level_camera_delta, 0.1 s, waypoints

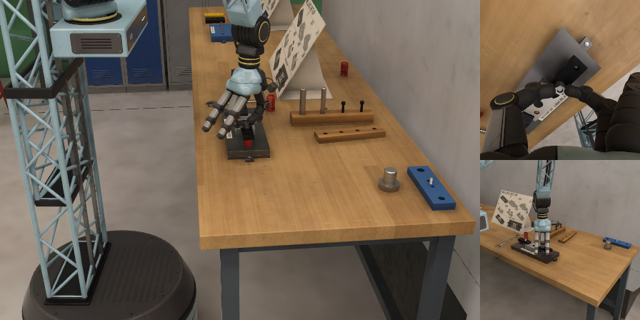R 12 707 1562, -5 100 -5, -73 -7 -68, 14, tips 0 -20 158, 30 123 159, 0 17 160, -30 125 157. Base. Camera 775, 0 47 89, 100 1 0

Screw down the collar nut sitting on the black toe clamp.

R499501499500500500486t500502500i500502499m500497499r500500500 B500500500
